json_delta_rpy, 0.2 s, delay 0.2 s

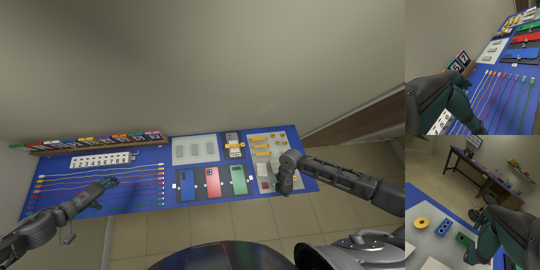R 168 -422 30, -1 1 -100, -100 4 1, 19, tips 17 24 106, 17 71 107, 7 44 75, -10 40 66. L 252 414 155, 0 0 -100, -82 57 0, 96, tips 15 12 123, 21 -106 124, 4 -106 125, -13 -107 122. Base. Head -9 69. Camera 215 -8 819, 36 -5 -93, -15 -99 0

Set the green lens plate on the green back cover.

{"right": {"position": {"x": 0.6, "y": -1.2, "z": -11.9}, "grip": 0.20}}
